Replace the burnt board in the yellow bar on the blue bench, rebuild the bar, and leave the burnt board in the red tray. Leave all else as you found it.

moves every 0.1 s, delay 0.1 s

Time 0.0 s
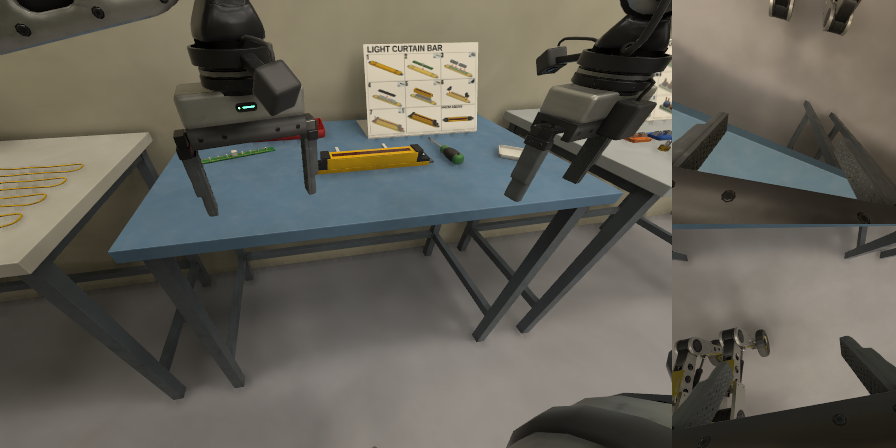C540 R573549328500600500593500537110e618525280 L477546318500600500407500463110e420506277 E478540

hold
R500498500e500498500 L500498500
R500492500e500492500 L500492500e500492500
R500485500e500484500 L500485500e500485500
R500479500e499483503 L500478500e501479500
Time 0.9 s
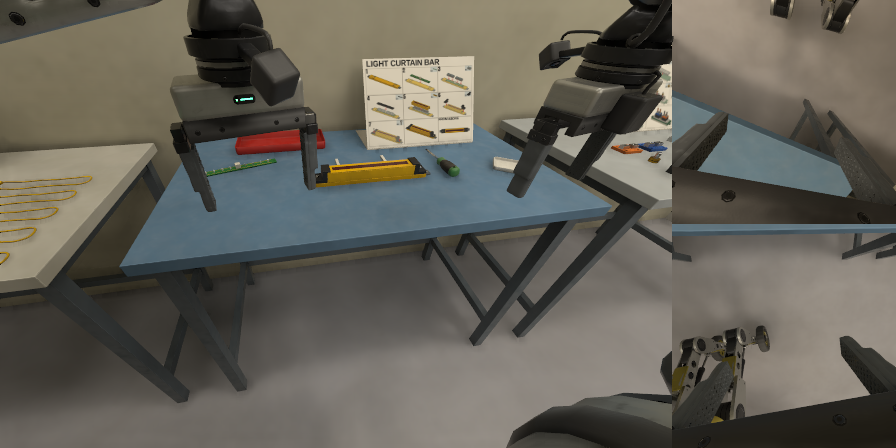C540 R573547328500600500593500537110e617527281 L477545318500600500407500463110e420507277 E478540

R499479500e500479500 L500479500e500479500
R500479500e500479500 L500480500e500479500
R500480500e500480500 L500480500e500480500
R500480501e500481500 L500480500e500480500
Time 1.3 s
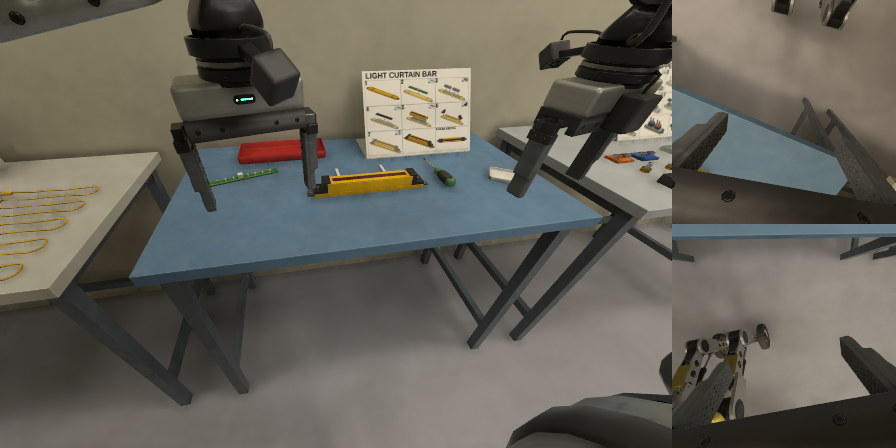C540 R573547328500600500593500537110e617526281 L477545318500600500407500463110e420506277 E478540

R500484500e500483500 L500484500e499482500
R500490500e501483497 L500490500e498486501
hold
hold
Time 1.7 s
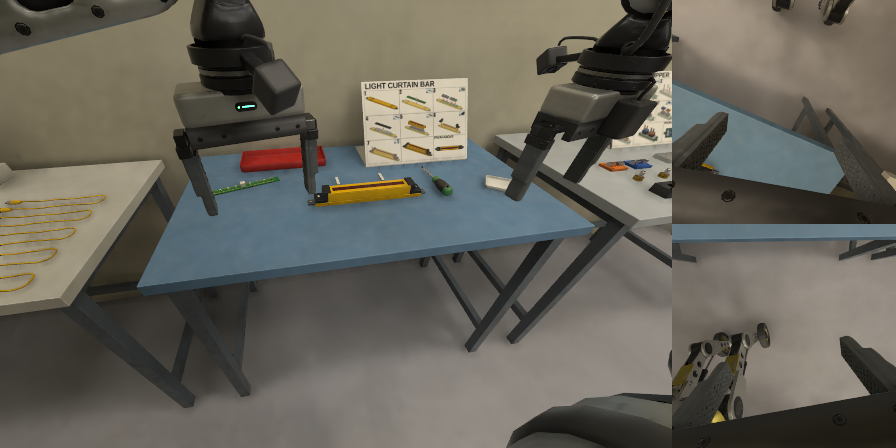C540 R573549328500600500593500537110e618526280 L477547318500600500407500463110e420506277 E478540

hold
hold
hold
B500500498
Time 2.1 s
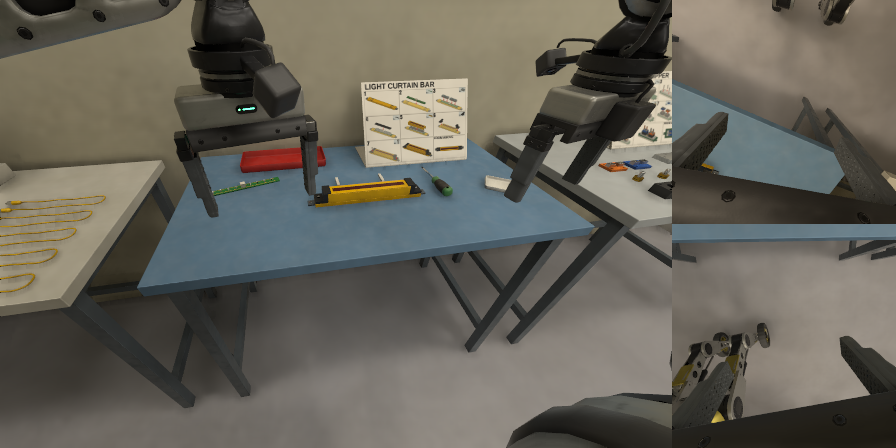C540 R573549328500600500593500537110e618526280 L477547318500600500407500463110e420506277 E478540

B501500491
R500500500 B503500480
L501500500 B506500468
R501500500 B507500458
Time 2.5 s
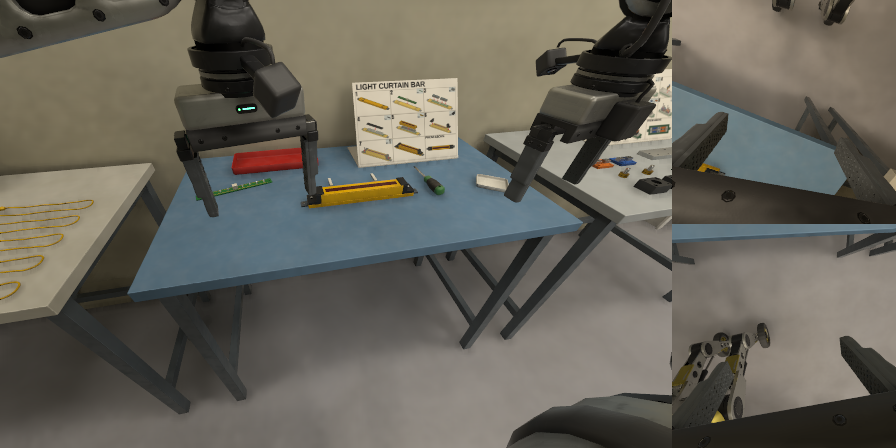C540 R573549328500600500593500537110e617526282 L477547318500600500407500463110e419506275 E478540

B508500449
R501500499 L501500500 B510499441
B511499434
B512499428
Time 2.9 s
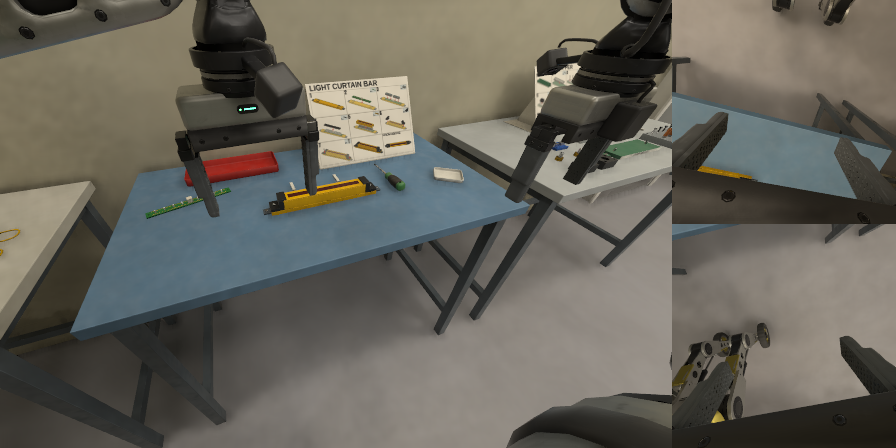C540 R573549327500600500593500537110e618525279 L477547318500600500407500463110e420506277 E478540

B512499424
B513499422
R501500500 B513499422
B512499423
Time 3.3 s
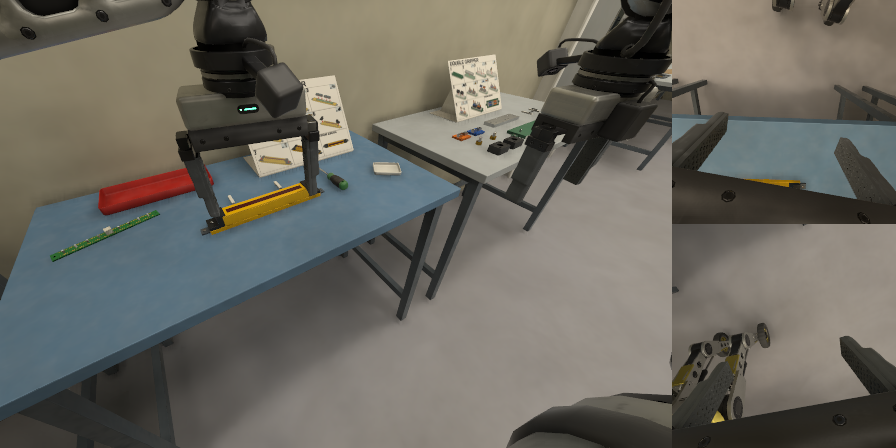C540 R574549327500600500593500537110e618525279 L477547318500600500407500463110e420506277 E478540

B512499426
R500500499 B511500430
B510500436
B509499443
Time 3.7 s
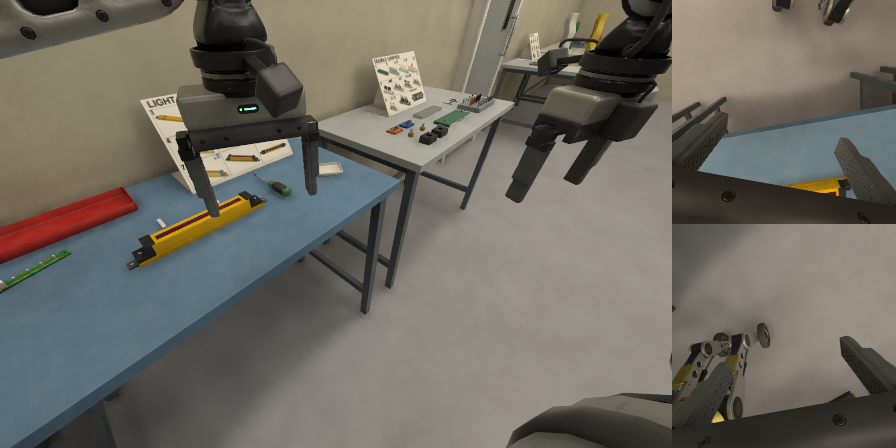C540 R574549327500600500593500537110e618524279 L477547318500600500407500463110e420506277 E478540

B508499452
B507500462
R499500500 B505500472
R498499500 B503500483
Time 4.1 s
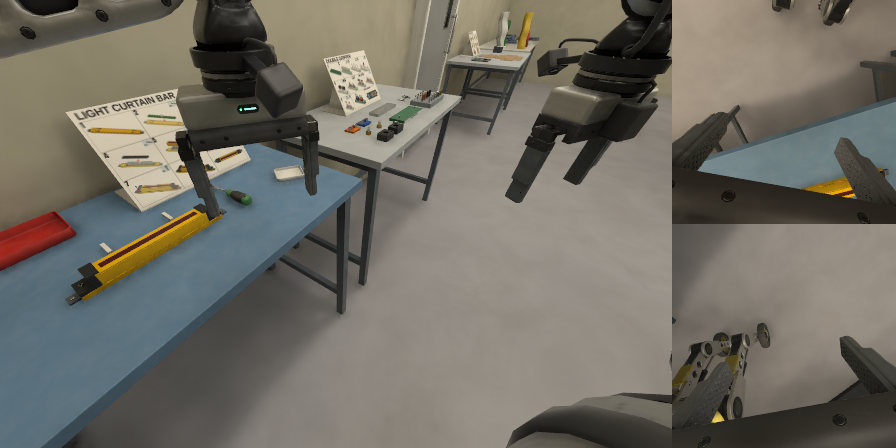C540 R573549327500600500593500537110e618525279 L477547318500600500407500463110e420506277 E478540

R499500501 L499500499 B501500493
B506500497
B516500496
B528500493
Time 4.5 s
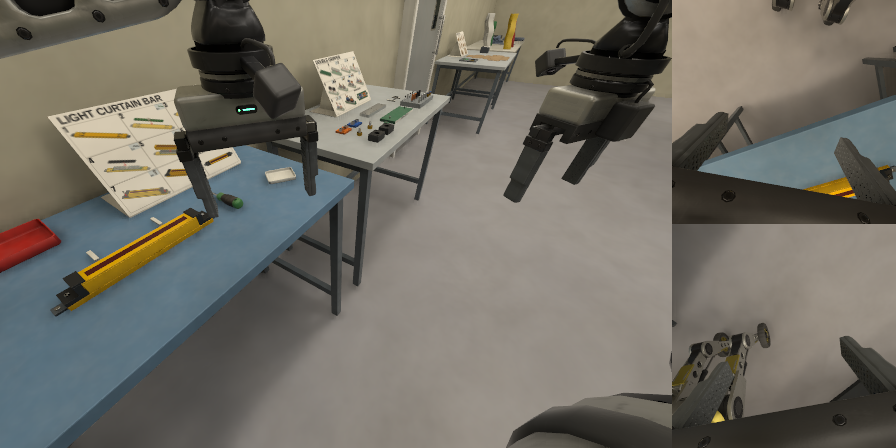C540 R573549328500600501593500537110e617526281 L477547318500600500407500463110e419506278 E478540

B538500490
B547499487
L500500501 B555499485
B560499483
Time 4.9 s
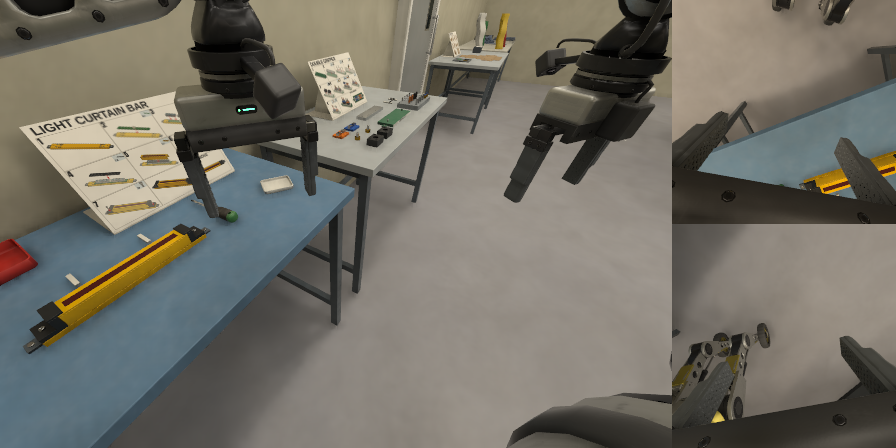C540 R573549328500600501593500537110e618526280 L477547318500600500407500463110e419506277 E478540

B564499482
B566499482
B566499482
R500500500 B563499482
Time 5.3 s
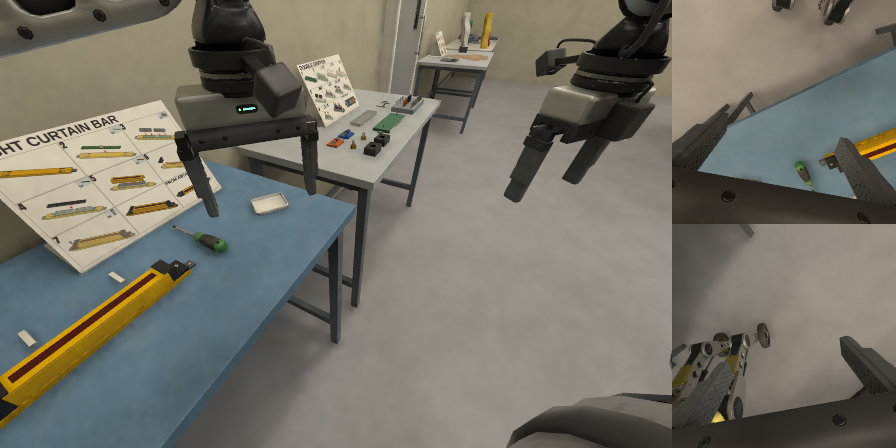C540 R573549328500600500593500537110e618526280 L477547318500600500407500463110e420506277 E478540

B560499483
B554499485
B547499487
B539500489
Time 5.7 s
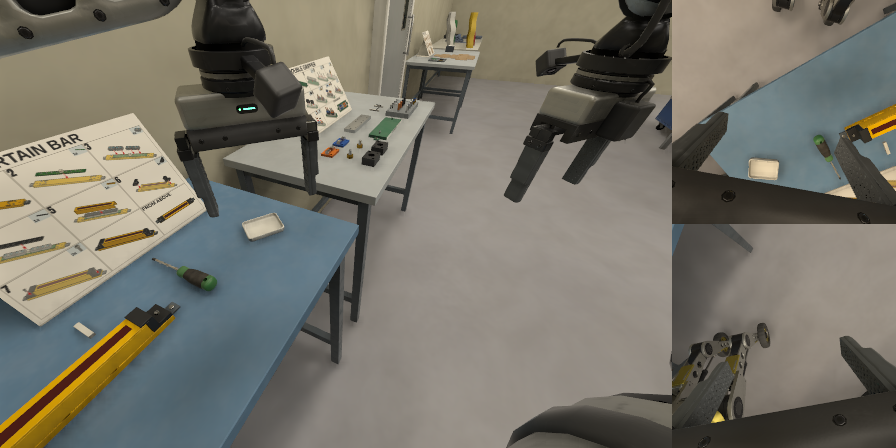C540 R573549328500600500593500537110e618525278 L477547318500600499407500463110e420506274 E478540

B530500491
B519500495
hold
hold
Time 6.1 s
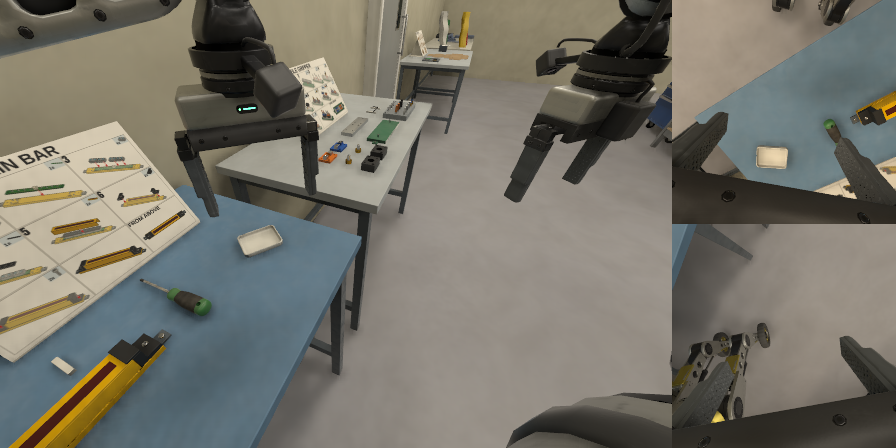C540 R573549328500600500593500537110e618526280 L477547318500600499407500463110e420506277 E478540

hold
hold
hold
hold
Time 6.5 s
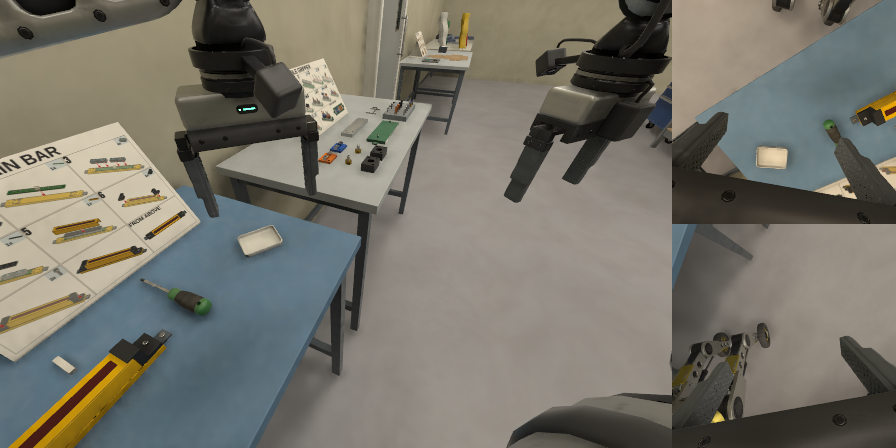C540 R573549328500600500593500537110e618526280 L477547318500600500407500463110e420506277 E478540

hold
R493501499499500502496 L494502501500505500497
R486501499498500504500 L488505503500509500500
R484502498498500505500e499497502 L485506504500511500500e493504499
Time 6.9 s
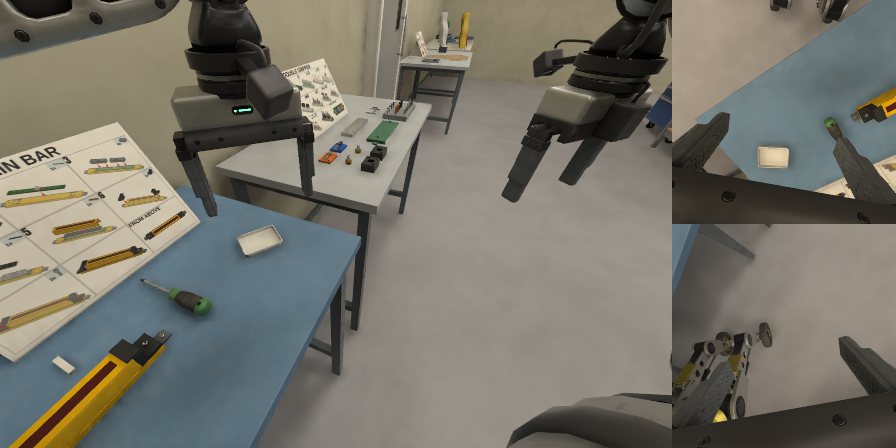C540 R570549327497600499593503537106e617528282 L475548319500600500405500470107e418507277 E478540

R481502497498500506493e502466487 L483507505500513500495e490506498
R466503496496500509500e498452489 L473511507500523500500
R449503495494500514493e491460501 L459516511500533500495
R442504495493500517500 L452519514500537500500
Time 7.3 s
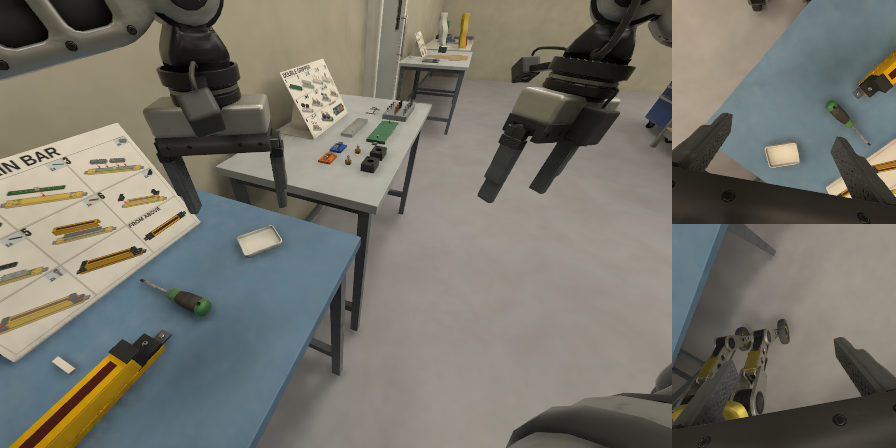C540 R556551326483598493592518536092e615513280 L463553322500600500400500503097e410512275 E478540

R443503495494500517492 L453519514500538500495
R444503494494500517500 L454518513500538500500
R444503493493500518493 L453518513501538500495
R444503494493501518500 L452519513501539500500e484509490
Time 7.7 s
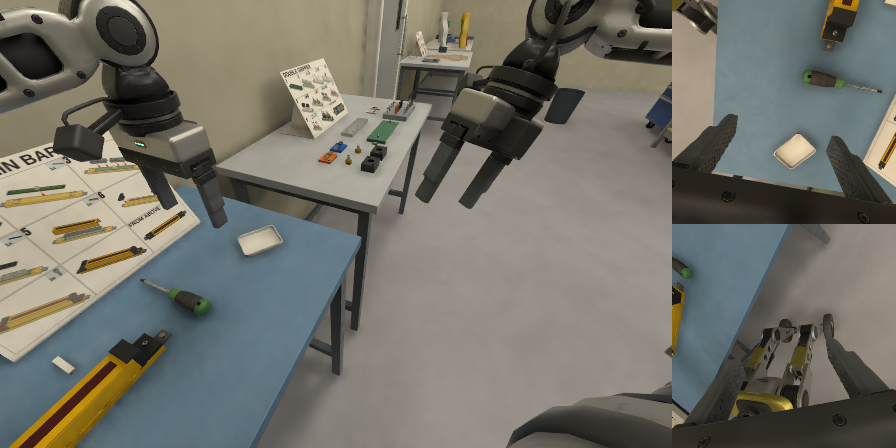C540 R532553323460590484584543533077e609504286 L442561329501600500418501557087e401520271 E478540

R444502494494501517493 L453519513500539501495
R444502494494500517500 L453518513500538501500
R445502495493500518493 L453519513501538500495
R446502495493501518500 L453519513501539500500
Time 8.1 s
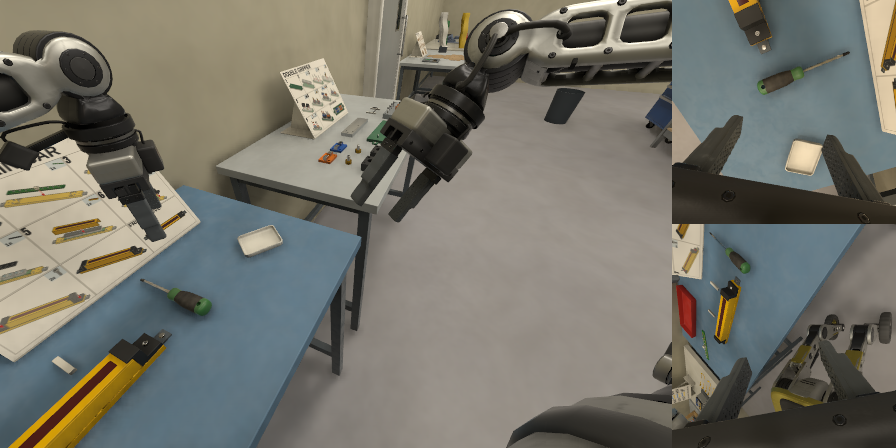C540 R504554321437573474568568527063e601501296 L419570335501600500469500595077e397524268 E478540

R448501495494501516497 L453518513500539501495
R459501496495500513500 L454518513500538501500
R471501498497501510500 L456518513501536501500
R485500500499501506500 L465514510501530501500
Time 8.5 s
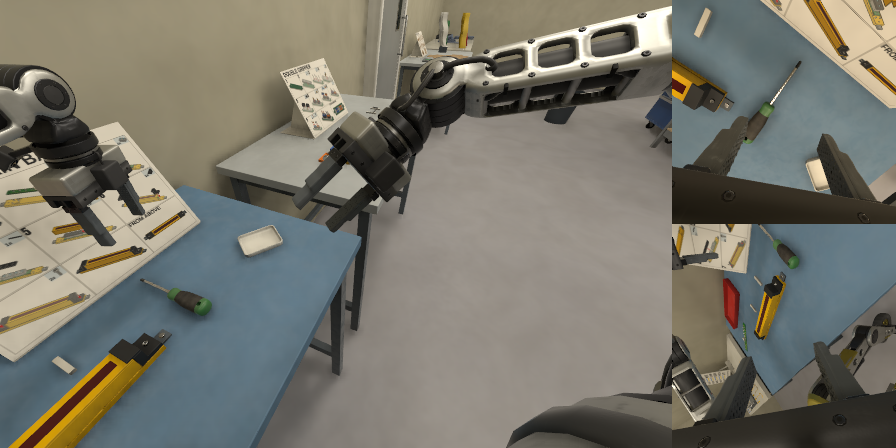C540 R488555319425560471556580522060e593503305 L399578341500600500523500597072e397528269 E478540

L476509507501521500500
L488504504500511500500
L496501502500504501497
L500500501500501501497
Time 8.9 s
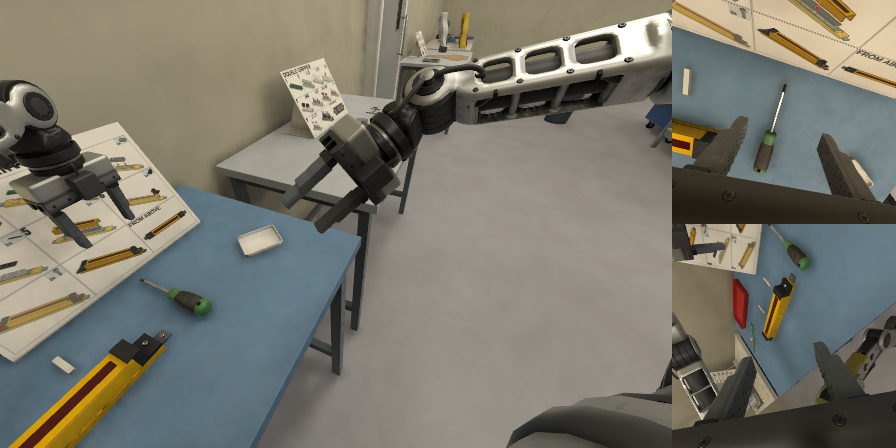C540 R488554320425559471555581522060e592503306 L394580342500600500537500593069e400529271 E478540

hold
hold
hold
L508510496499500496500
L517522492497501491494e495509496
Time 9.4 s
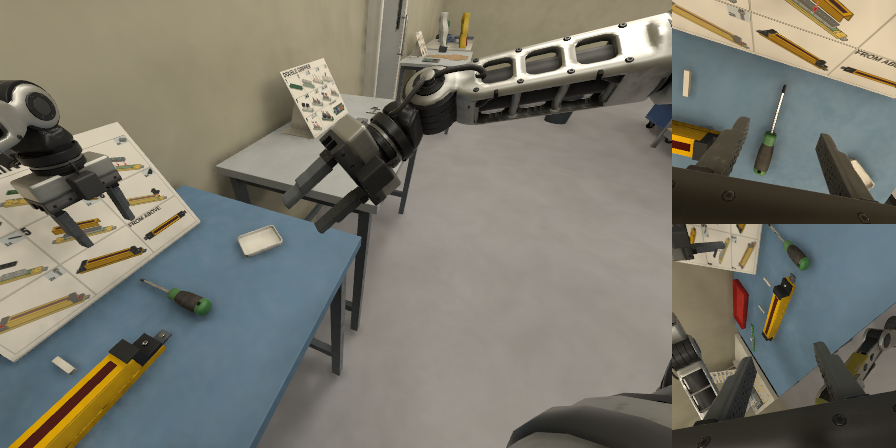C540 R488554320425559471555581522060e592503306 L396581342502600499537500593069e399530270 E478540

L525533488495502488500e497518498
L529538486494503486497e499524498
L529542485495503486500e498526496
L525541487496502489500
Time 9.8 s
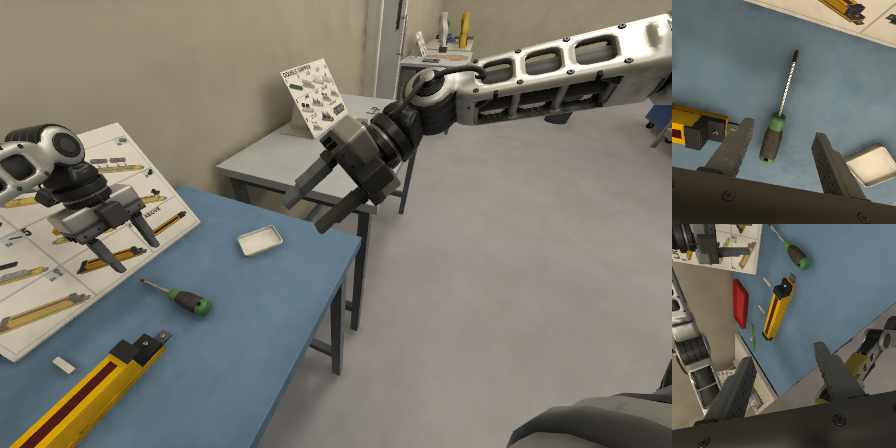C540 R488555320425559471555581522060e592503306 L409600335523597490541500591060e398540269 E478540

L517534491497501493500
L511525496
L505513498
hold
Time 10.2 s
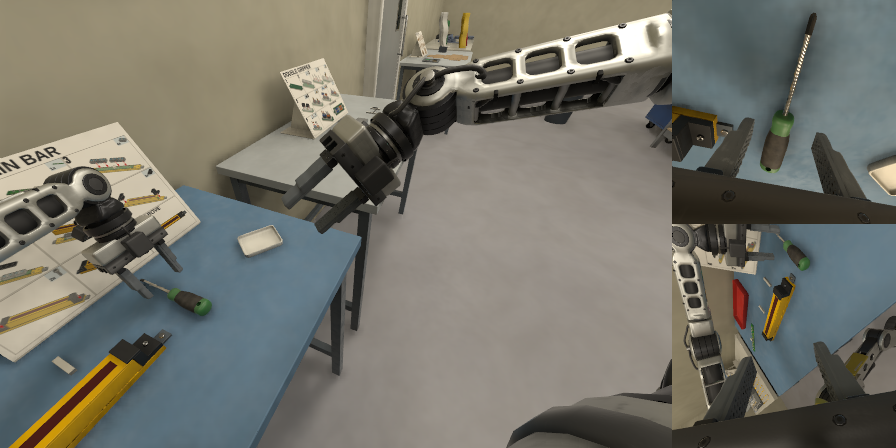C540 R488555320425559471555581522060e592503306 L413609333527596488542500591060e399546268 E478540

hold
L500500500
L500501500
L502507499
L504513498
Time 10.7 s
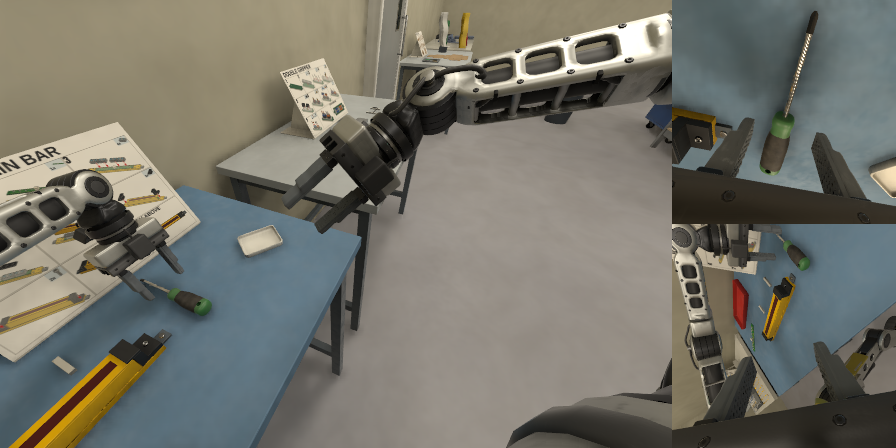C540 R488555320425559471555581522060e592503306 L413610333527596488541500591060e399547268 E478540

L505515498
L505515498
L505515498
L505512498
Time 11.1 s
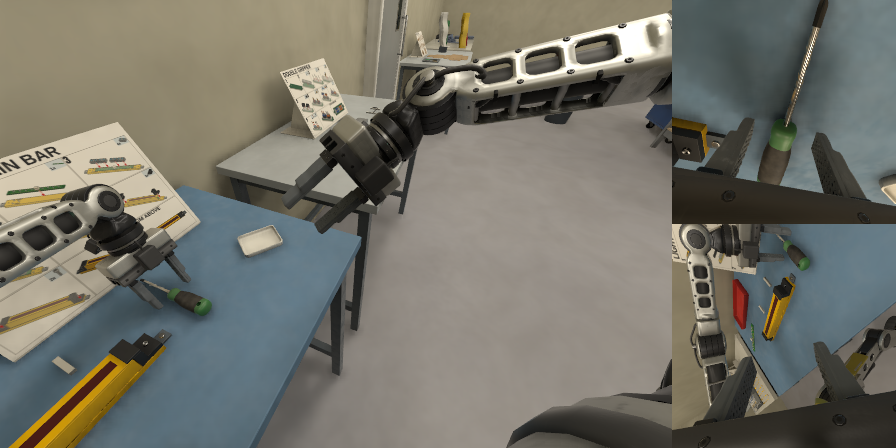C540 R488555320425559471555581522060e592503306 L415616332527596488542500591060e400550268 E478540

L503507499
hold
hold
R500500500 L499501500500500500460
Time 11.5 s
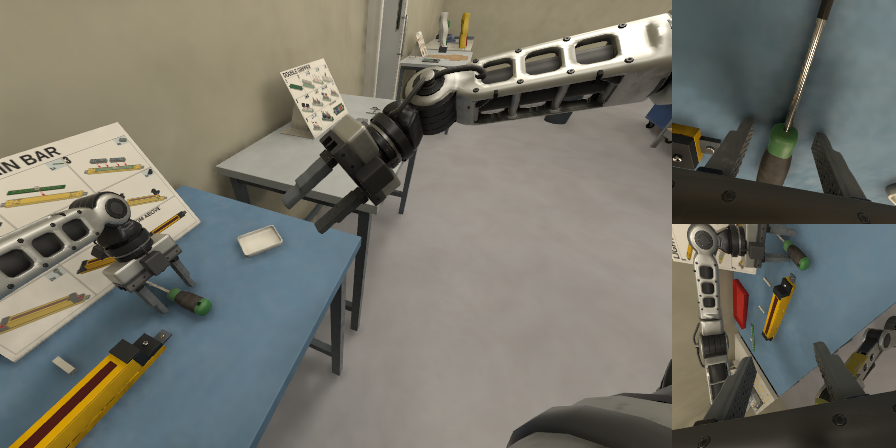C540 R488555320425559471555581522060e592503306 L416618332527596488542500591060e400551268 E478540

L499501500500500500460
L500501500500500500460
L501501500500500500473
hold
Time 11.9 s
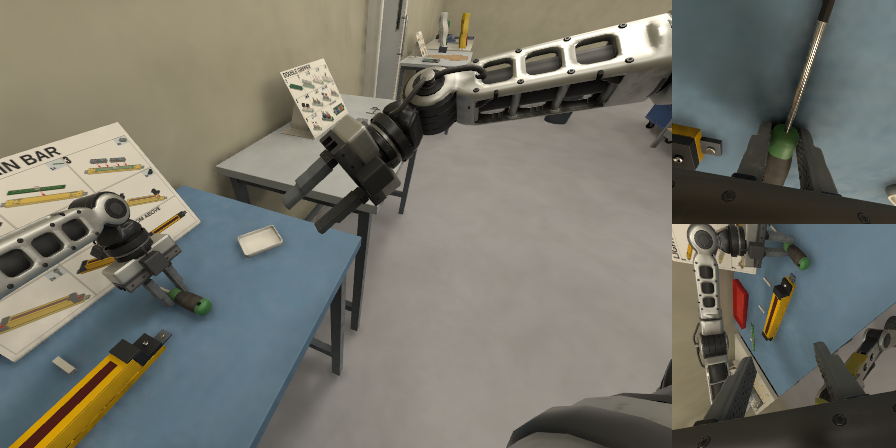C540 R488554320425559471555581522060e592503306 L416618332527596488541500591026e400551268 E478540

hold
R500500500
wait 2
R500508500 L501488500
R500514500 L501473500
R500511500 L501459500e489479497
L504452499500499499500e489476496
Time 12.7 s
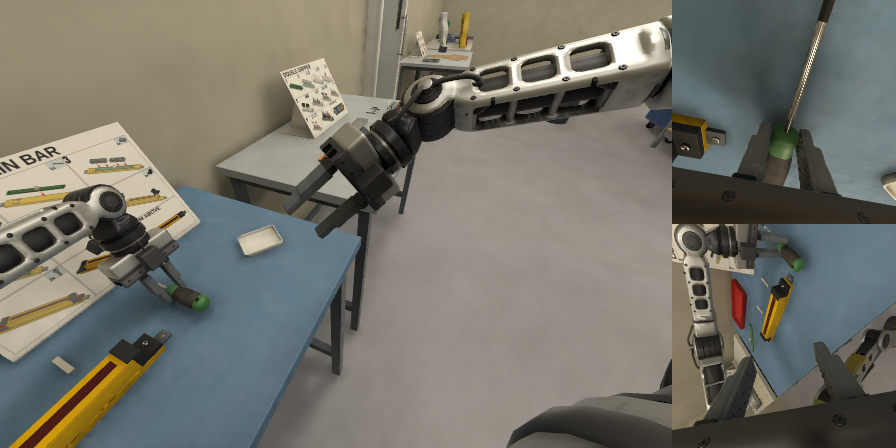C540 R488558320425559471555581522060e592505307 L416611332527596488541500591026e397546267 E478540

L512451496501494496500e485479490
L522455492502490493500
L530465488502486491500
L537476486502483489500
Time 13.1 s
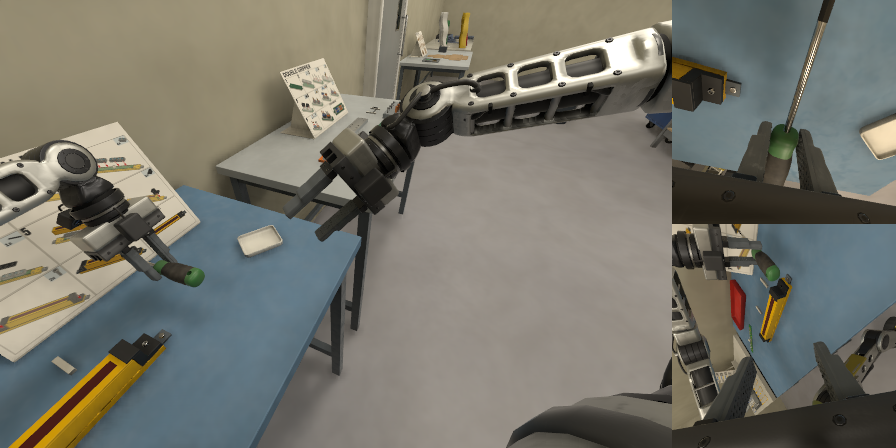C540 R488558320425559471555581522060e592505307 L425589328536593495528494596026e390540261 E478540

L544484484502481486500
L548487483501479484500
L550488482500479483500
L551488482500479482500e489510478
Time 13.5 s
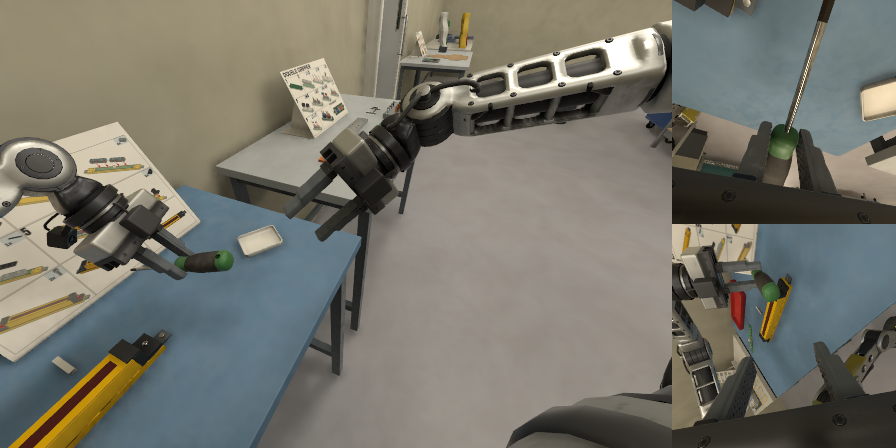C540 R488558320425559471555581522060e592505307 L445583321554584510496490599026e383544251 E478540

L550488482499480481500e491509480
R499501499 L547488482498482481500e494510484
R492507497 L538490486498486484500e496509488
R484513494 L527493490499490488500
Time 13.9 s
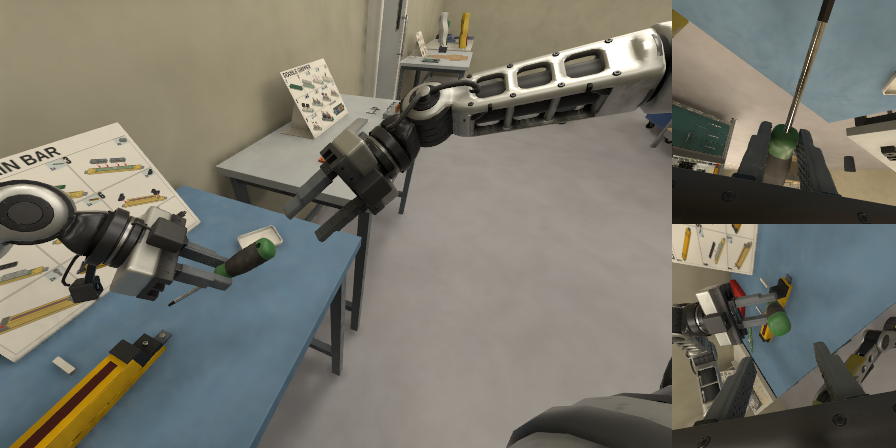C540 R487559319425559471555581522060e591505308 L462578313568570524470497595026e380548244 E478540

R479516492 L513497495500495493500
R478517491 L504499499
R477518490
R478517491
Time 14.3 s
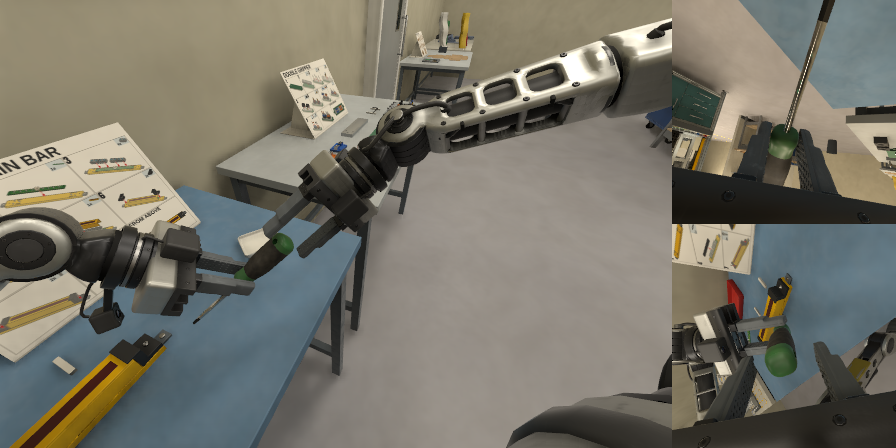C540 R477567315425559471555581522060e582506314 L467577312572564528464500593026e380549243 E478540

R480515492e481510512 L500500500
R484513493
R491507496
R497501499500500500460
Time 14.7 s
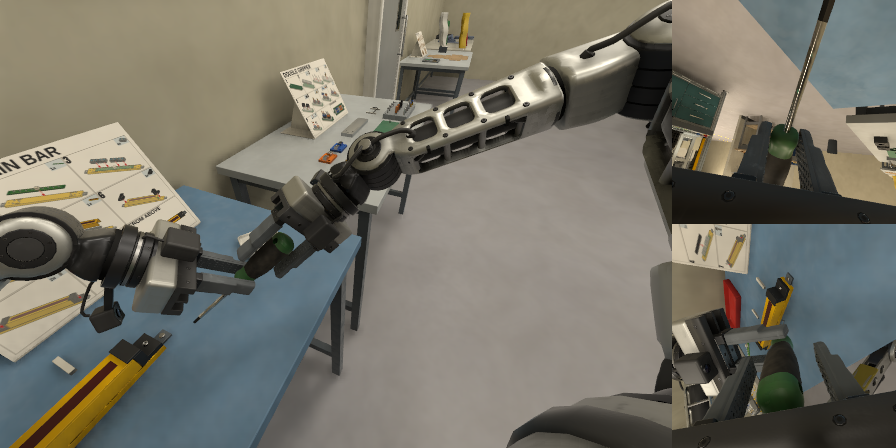C540 R470572313425559471555581522060e575508318 L468577312572564528464500593026e380549243 E478540

R500500500500500500460
R501500500500500500460
R501501500500500500490
R500500500500500500490
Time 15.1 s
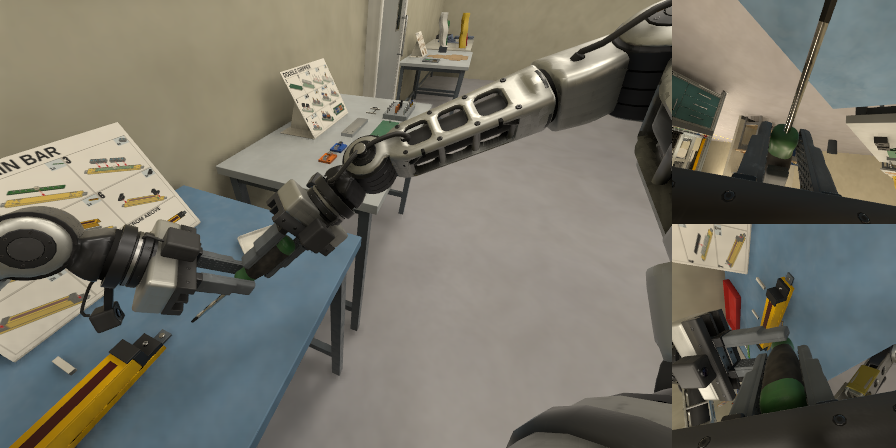C540 R470572313425559471555581522029e575508318 L468577312572564528464500593026e380549243 E478540

R500500500500500500490
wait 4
B500500503
B501500510
B502500521
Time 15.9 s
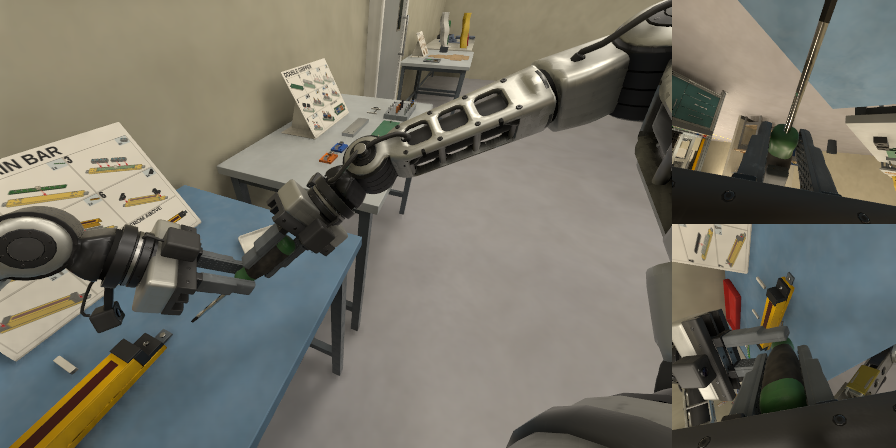C540 R470572313425559471555581522029e575509318 L467577312572564528464500593026e380549243 E478540

B503500532
B504500543
L499499499 B505500552
B506500560
